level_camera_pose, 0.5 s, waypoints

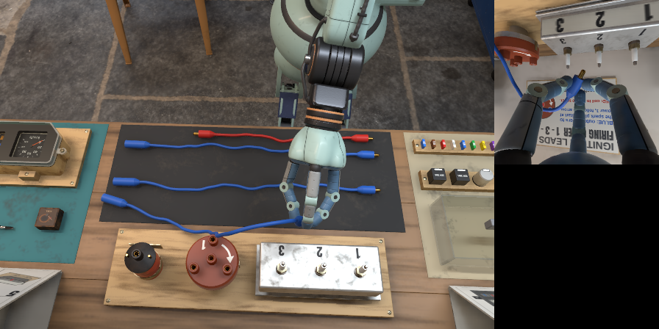R 88 610 221, -17 59 -79, 77 -41 -48, 15, tips 0 -15 149, 11 11 147, -10 12 147. Base. Camera 772, -1 89 46, 100 1 0
R522653305483559421577459452015t500500500i500500500m500500500 B500500500

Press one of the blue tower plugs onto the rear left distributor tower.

R495655292479524405597498477000t500526485i497487496m504483494
